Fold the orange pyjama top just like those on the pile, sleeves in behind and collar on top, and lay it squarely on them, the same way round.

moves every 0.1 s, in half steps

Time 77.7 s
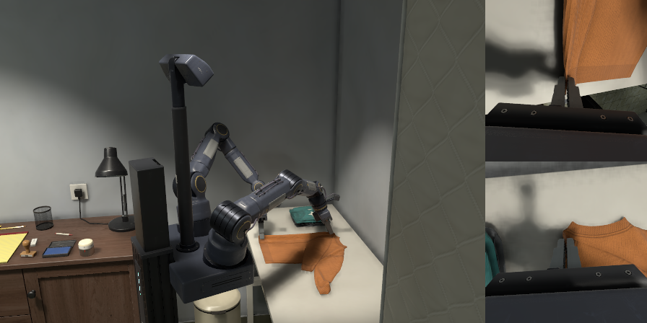C516 R594725726538593500512495401003e538641661 L514725715505593463512462408004e464612758

L497506503
hold
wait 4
R500498496
hold
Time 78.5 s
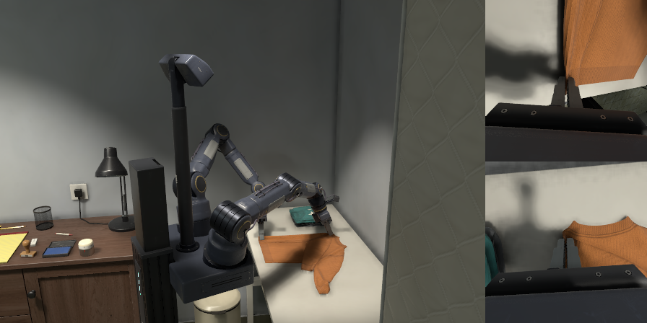C516 R594726727538592500512495401003e537643662 L514726716505593463512462408004e464612758

hold
R498498496
hold
R499498498500500500510 L500498500500500500510
R498498501500500500508 L499498503500500500507
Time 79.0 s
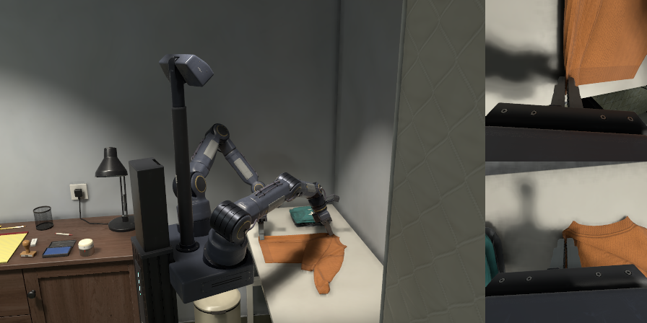C516 R594726727538593500512495401003e537643662 L514726716505593463512462408004e464613758

R497500503500500500519 L498496505500500500518
R496498506 L496496506
R498498505500500500521 L498496505500500500513
R499498503 L500498504
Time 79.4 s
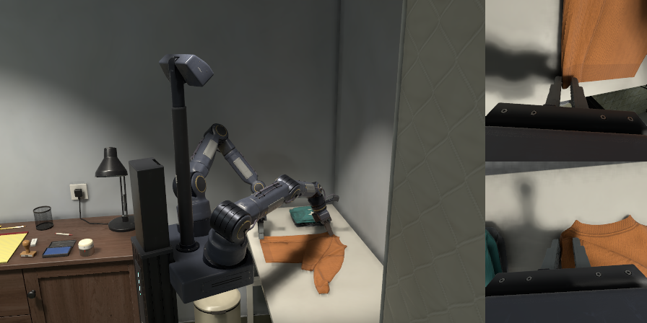C516 R594726728538593500512495401024e536646663 L513726717505593462512462408022e462613759

R498498501 L499498503500500500504
R498498501 L498498501
R496486500500500500505 L499486503502500499503
R494464496 L498466505
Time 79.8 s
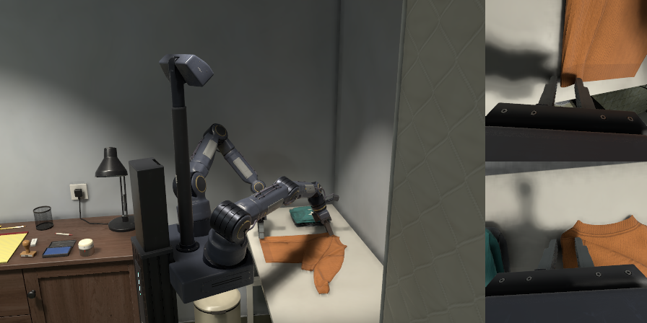C516 R594726729538593500512495401029e536647663 L513726718505592462512462408029e462612759

R490446493500500500503 L497452508500500500503
R489444490 L497450508e472478496
R486452489500500500503 L498452510500500500503e473480495
R486456489e509458485 L498458510
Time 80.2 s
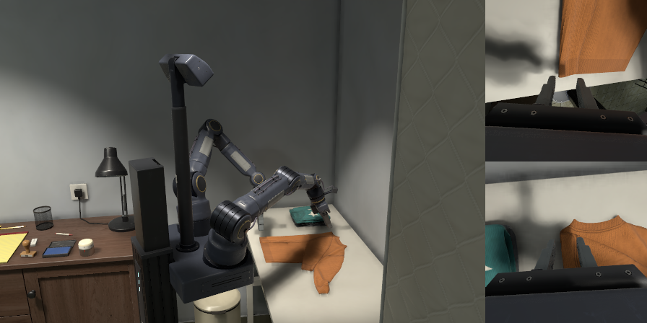C516 R592715728538593500512495401035e537635662 L513715721505593463512462408035e456606757

R484460483501502502500e510456482 L499462512500502500500
R482464471501506506500 L499466512501504497500
R479466455502508510500 L499466512500504496500
R478468438502510510500 L499468512500504496500
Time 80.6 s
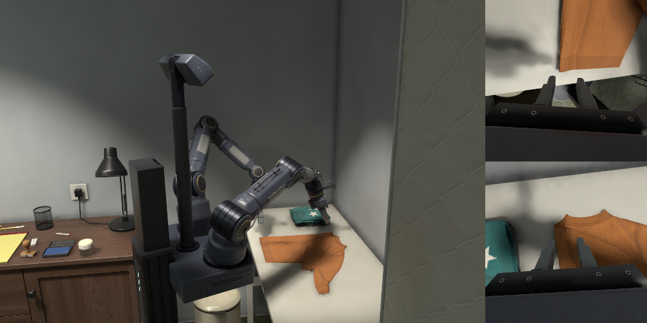C516 R588708723534594499509496401035e539623656 L513708724506593463509462408035e451602755

R478468420502510510503 L500468515500504496500
R477470407502510510500 L500468515500506496500
R475474399502510510504 L500470515500506496500
R473478398502510510500 L502472514500504496500
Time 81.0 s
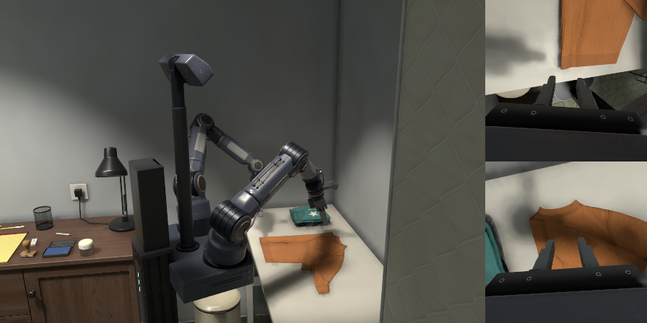C516 R583702705528596499502499400039e542606642 L513702727507592462505462408035e447599754

R473482398501510511500 L501472517499504494503
R473488404501510513500 L500472515499504494500
R476494414502510510500e507466435 L501474517500504496500
R476496419502512508500 L504474518502504495500
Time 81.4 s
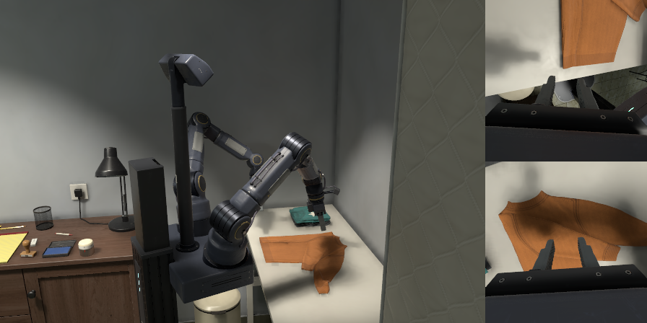C516 R578699685521598499495500400039e542594627 L514696731510592462500462408038e443598753

R474498424501512506500 L504476518500504496500
R475498428501512506500 L502476519500504496500
R475500428501512506500 L503478521500506496500
R475500428501512506500 L505480520500506496500
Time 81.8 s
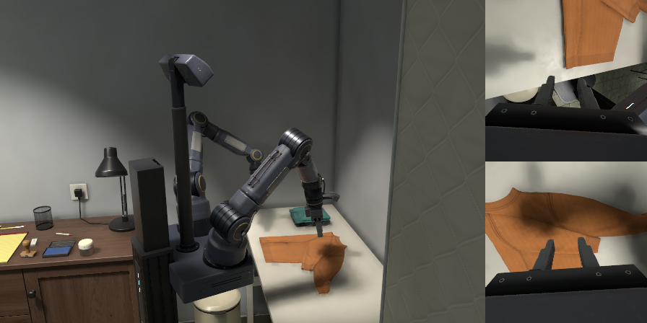C516 R572699670517599498486501401039e541588617 L515691736512592462496462408038e441597753

R475498428501512506500 L506482522500504496500
R474498428501512506500 L504482522500504496500
R473498433500512504500 L505484524502504495500
R473500433500512504500 L504488522502504495500
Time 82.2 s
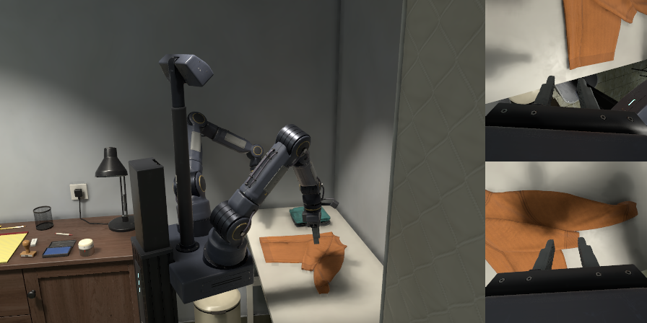C516 R567699656513599498478501403039e538583608 L516688741513591461492462408038e439597753

R474500435501512506500 L506490523499504494500
R474500435501512506500 L506492523499504494500
R479498450500510504500 L505494520
R487498473
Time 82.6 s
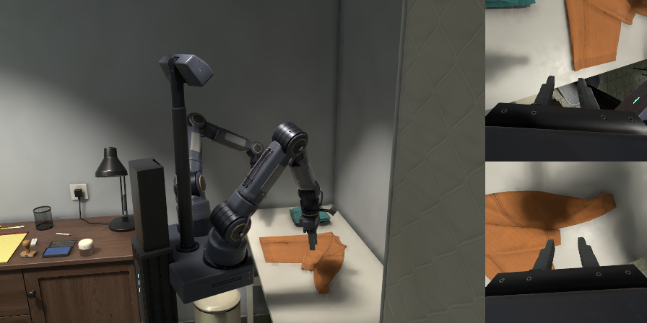C516 R562699644509600497470500405039e534580601 L517687746516591461488462408038e439599754

L500498500500502500500
L499500498
hold
hold
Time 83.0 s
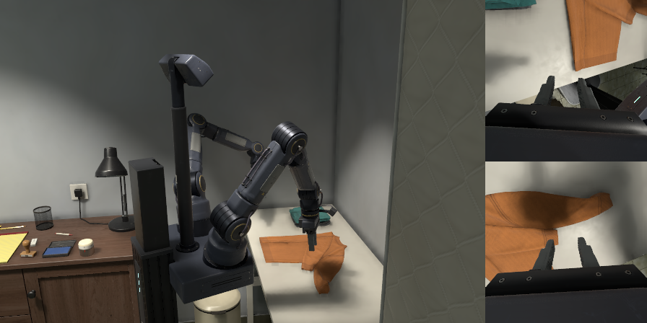C516 R562699643509600497469500405039e534580600 L517687746515591460487462408038e439599755

hold
R495528518502500504500
R493554538503498505496e542538544
R490566546501498506500e546546556
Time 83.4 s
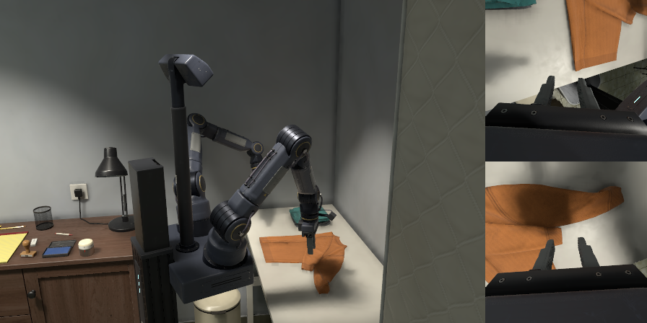C516 R561704647506600498470500405039e538583605 L517687746515591461487462408038e439599754

R491558542503500505493e537544551
R492552535503500505500e529540544
R493548528503498505500e528540536
R494544520503498505500e526536528
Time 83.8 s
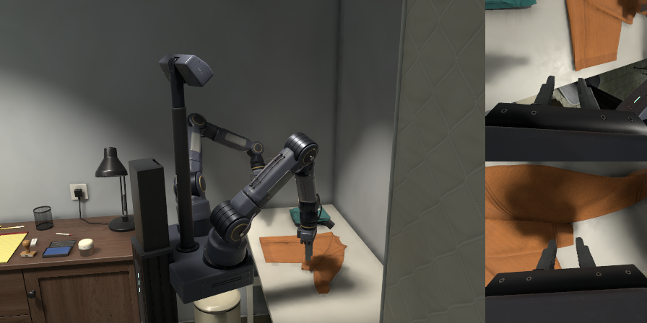C516 R559717656502600499471499404032e545592614 L517687746515591461487462408038e439599754

R495540513e523534520 Le498506505
R497534508501500502500e517528518
R497530503501500502497
R500524500
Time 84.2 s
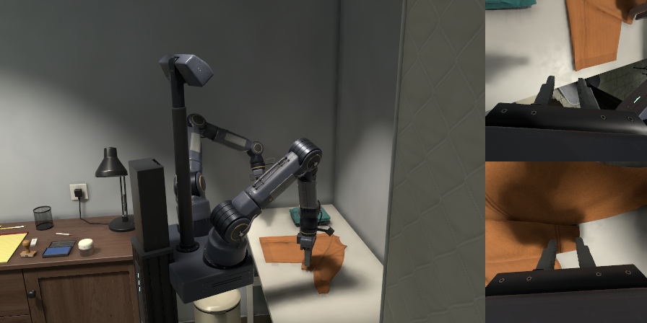C516 R559724657500600499471499404032e549598618 L517687746515591460487462408038e439600755

R499524498
R499520498
R498516501
R500508500
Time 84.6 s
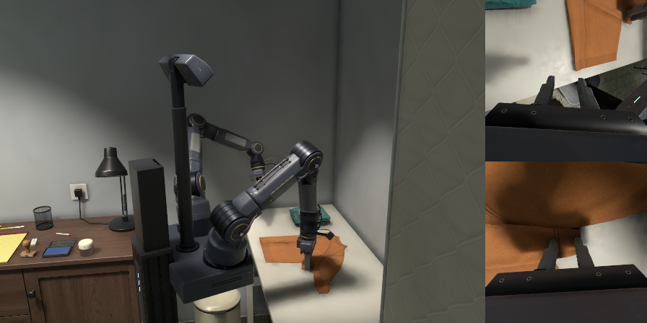C516 R559728657500600500471500404029e550601621 L517687746515591461487462408038e439600755

hold
R499504498502500499492
hold
hold
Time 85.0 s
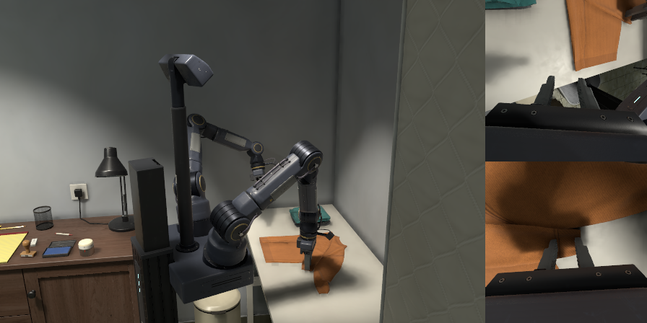C516 R559728657500600500471500404023e550601621 L517687746515591460487462408038e439600755

hold
R499504498500500500503
hold
R499504498500500500495
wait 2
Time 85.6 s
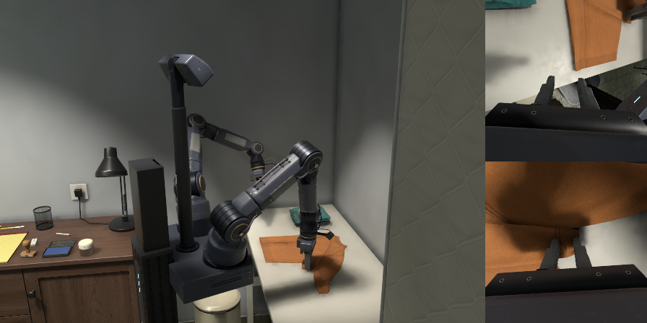C516 R559728658500600500471500404024e550601621 L517687746515591460487462408038e439600755

R498504496500500500490
R498504496500500500490
R498504496500500500503
R498504496500500500496
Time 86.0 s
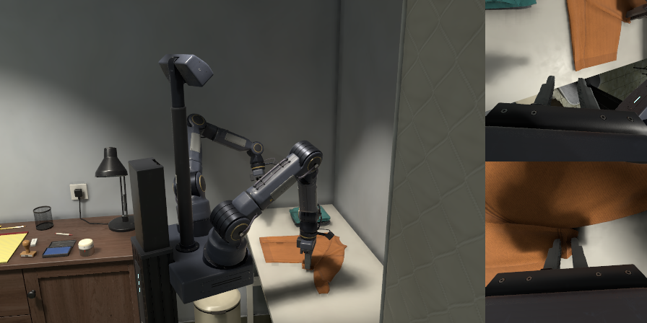C516 R559728658500600500471500404017e550601621 L517687746515591460487462408038e439600755

hold
hold
R498504496500500500492
hold
R498504496500500500503
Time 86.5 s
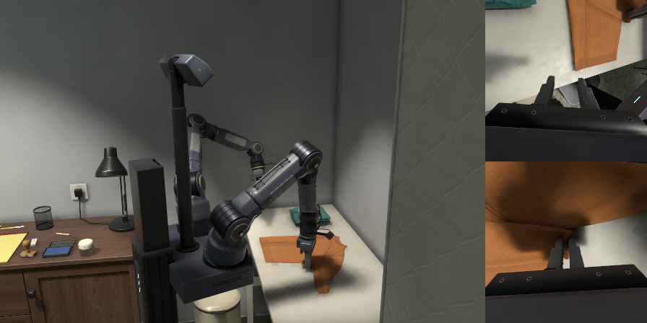C516 R559728658500600500471500404009e550601621 L517687746515591460487462408038e439600755

R498504496500500500497
hold
hold
hold
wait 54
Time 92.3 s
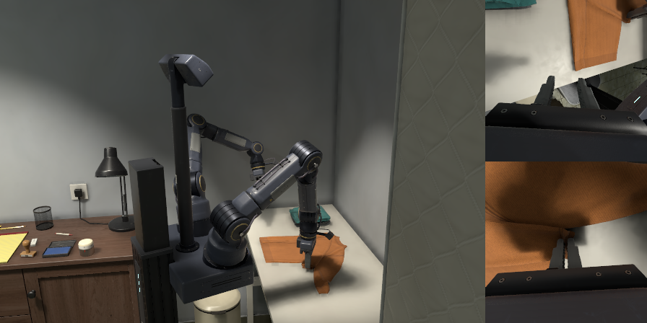C516 R559728658500600500471500404004e550601622 L517687746515591460487462408038e439600755

R497488499501490493500
R495472503504480485500
R491462509504476480500
R490460511504476480500
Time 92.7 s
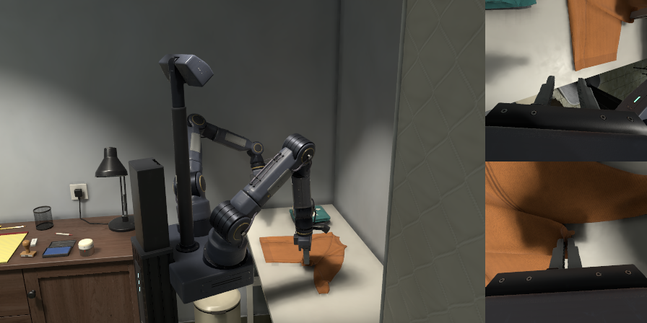C516 R558723659511599502484504401004e544595624 L517687746515591460487462408038e439600755

R489462514504476480500
R489464514504476480500
R488466517504476480500
R489466518504476480500
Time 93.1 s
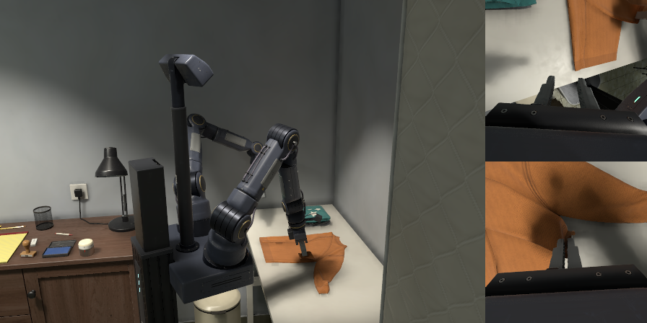C516 R556716663524597508502508400004e531587631 L517687746515591460487462408038e439600755

R485468520503476479500
R483470521502476481500e405480553
R480472523501476484500e424486535
R482474524499476489500e448488515
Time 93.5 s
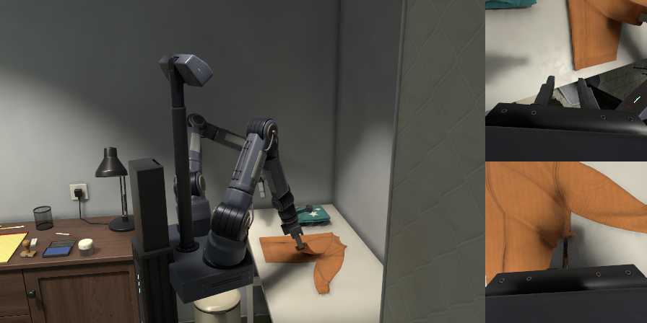C516 R552709668534593515521508403004e513582640 L517687746515591460487462408038e439600755

R480478524498474492500e456490509
R481478526500474491500e457492511
R477480526499472489500e441496521
R477484526498474490500e411508541
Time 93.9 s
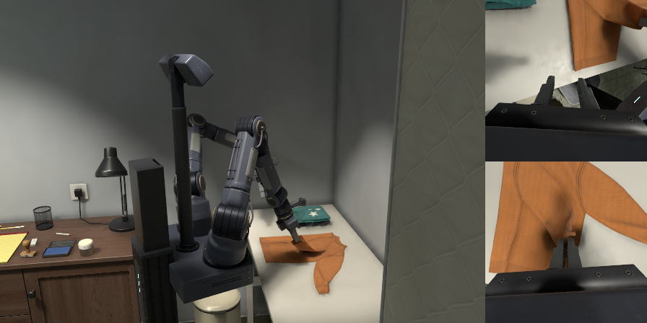C516 R548705674536591520540505408004e503580643 L517687746515591461487462408038e439600755

R476488529498474492500e393522549
R477488531500474491500e406524539
R477490531500472491500e423524529
R478492530498474492500e444518522
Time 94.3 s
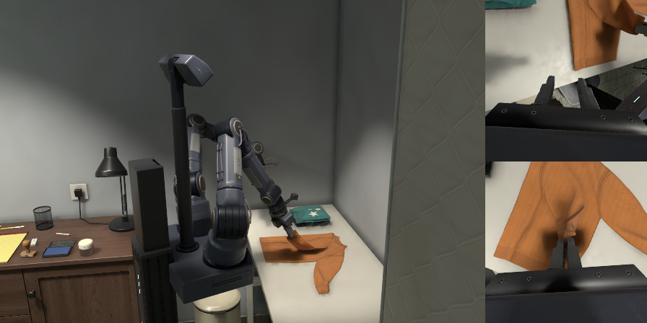C516 R543703681537589527557501418004e484584651 L517687746515591460487462408038e439600755

R477498531495474494500
R474500530490474498500e505496496
R476502529489474501500e491506504
R477504531489474501500e465522519
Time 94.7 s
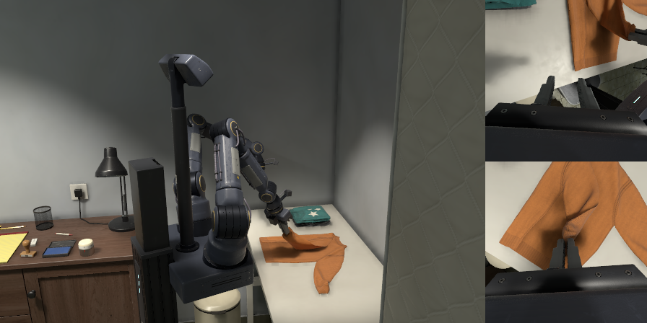C516 R539704687533590527571495430004e480585652 L517687746515591460487462408038e439600755

R476508529488474499500e454530525
R475510527487474500500e464530523
R477514526487472500500e474528521
R479516525488474499500
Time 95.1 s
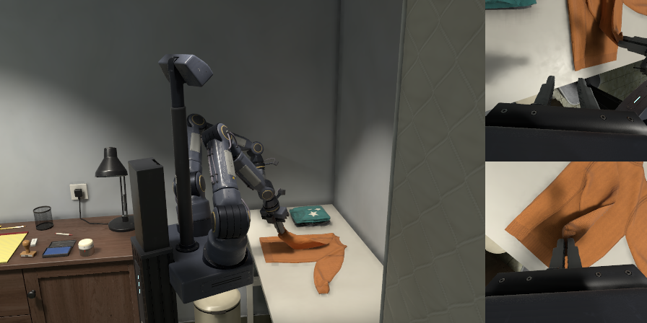C516 R534706694529593525583489445004e472591657 L517687746515591460487462408038e439600755

R480518524489474501500
R480518523489474501500
R481522522487476500500
R481524522483478497500 L498498496
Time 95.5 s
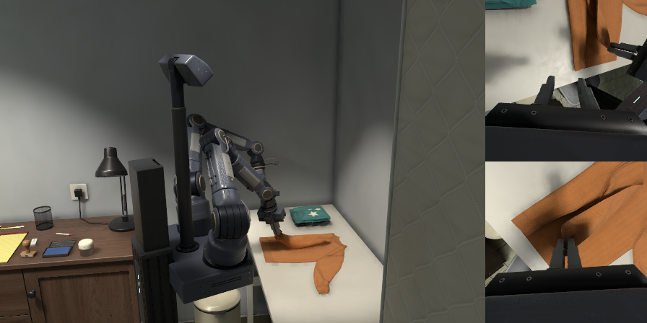C516 R530711699525595520591484462004e469597661 L517687746515591461487462408038e439600755

R482526519480478496500
R483526516483478497500
R485528516483478497500
R486528513483478497500
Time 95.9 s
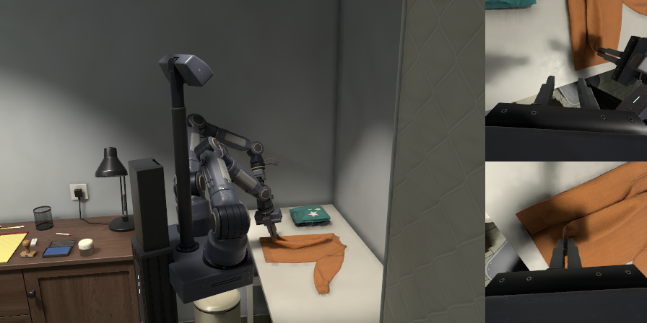C516 R527717703525596511595478480004e463606666 L517687746515591461487462408038e439600755

R488530512483480497500
R490532511483480497500
R491532509483478497500
R494528505483480497500
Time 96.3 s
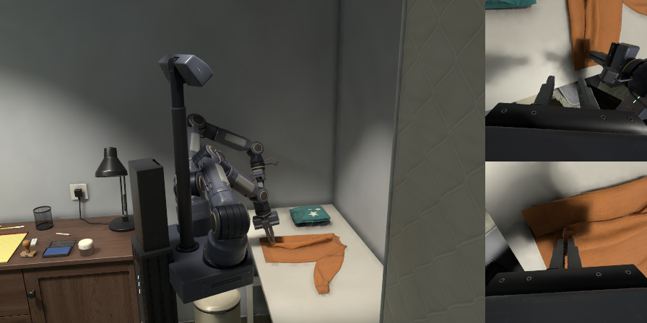C516 R525723705525597504597475495004e460616670 L517687746515591460487462408038e439600755

R496518502490488498500
hold
hold
R499498498500500500500
hold
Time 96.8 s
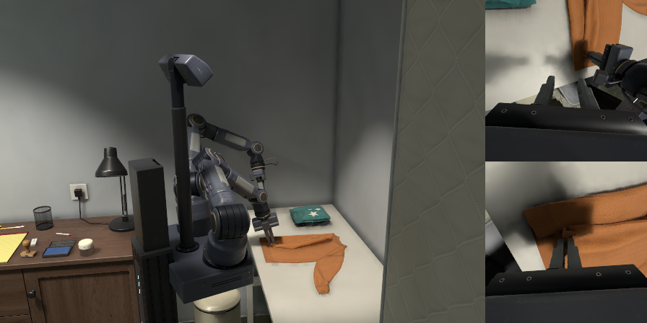C516 R525725706526597500597474502004e460619671 L517687746515591460487462408038e439600755

hold
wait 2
R497498497500500500508
R492496497500500500520
R489496496
